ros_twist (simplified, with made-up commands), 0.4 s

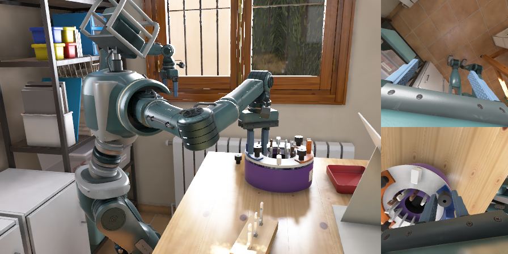R 318 -433 121, -2 -1 -100, -97 25 2, 32. L 385 325 186, 0 0 -100, 0 -100 0, 110. Base. Camera -310 -1176 465, 46 85 -27, 88 -48 -3

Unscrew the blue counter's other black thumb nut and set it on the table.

right_twist: {linear: {x: 0.000, y: 0.000, z: 0.000}, angular: {x: -0.01, y: 0.00, z: -0.57}}
right_gripper: {position: 0.022}
left_twist: {linear: {x: 0.000, y: 0.000, z: 0.000}, angular: {x: 0.00, y: 0.00, z: 0.00}}
left_gripper: {position: 0.110}
cmd_vel: {linear: {x: 0.000, y: 0.000}, angular: {z: 0.000}}
